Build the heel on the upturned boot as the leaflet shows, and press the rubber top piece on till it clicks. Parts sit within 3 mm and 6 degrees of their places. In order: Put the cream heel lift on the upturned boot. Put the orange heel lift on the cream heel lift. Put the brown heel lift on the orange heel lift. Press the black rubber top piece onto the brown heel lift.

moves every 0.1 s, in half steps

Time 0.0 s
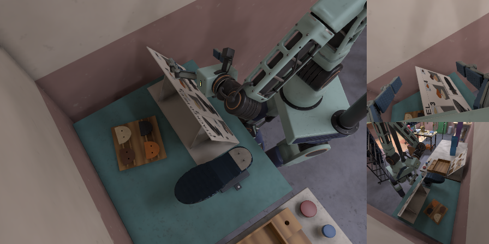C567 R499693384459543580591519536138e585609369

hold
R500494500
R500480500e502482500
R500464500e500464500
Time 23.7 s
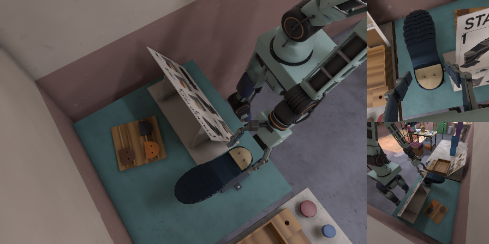C567 R538737318455584471446500584091e610607372

R495470493503492495500
R491470486506488492500
R486478479510484489500
R479486475512478486500
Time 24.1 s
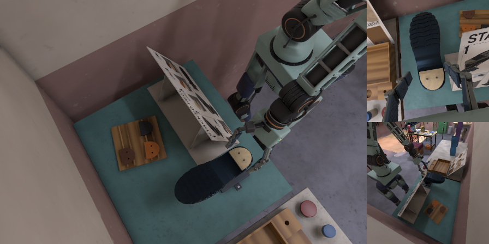C567 R537731315463588471439500579091e609606375

R474494473513474484500
R470498475515470485500
R468502474515470485500
R462504478514470487488
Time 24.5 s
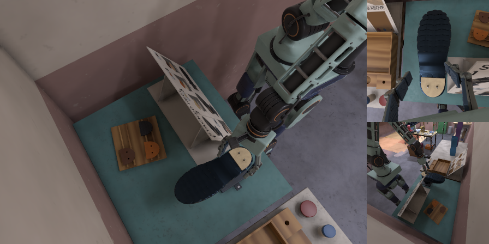C567 R530730309479595475424500565091e597606369

R455506483515468490500
R448504491515468490500
R436502498514468491500
R421498508510468494500
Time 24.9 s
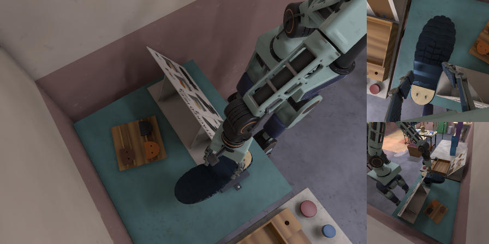C567 R519731307492598483410500544079e584612359

R411496523506468497500
R404498533502470501500
R403506539496472503500
R407518544492474503500
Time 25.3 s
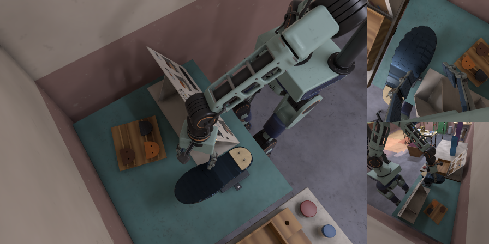C567 R501731312496599485403500525079e568616357

R412536542487474502500
R420554539486474501500
R431570536483474502500
R439580534478476502500
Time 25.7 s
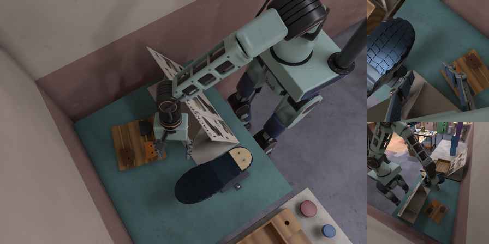C567 R481743322500597474400501502079e548621360

R447584536475478500500
R451582537471480498500
R453568538467484498500
R456554540465488497500
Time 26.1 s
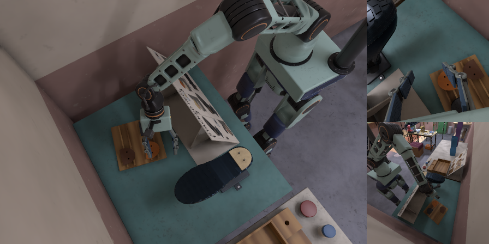C567 R470760330507589455401501487079e525633370

R457540543467490498500
R460532542472492497500
R463524539480496496500
R472518532486498497500
